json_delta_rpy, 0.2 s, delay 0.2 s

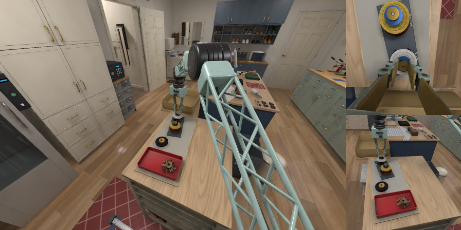R 888 525 130, 0 0 -100, 14 99 0, 29. Camera 61 243 719, 75 30 -59, 37 -93 0

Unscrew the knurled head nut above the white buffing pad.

{"arm": {"position": {"x": 0.0, "y": 0.1, "z": 0.0}, "rotation": {"roll": -0.1, "pitch": 0.1, "yaw": 7.3}, "grip": 0.22}}
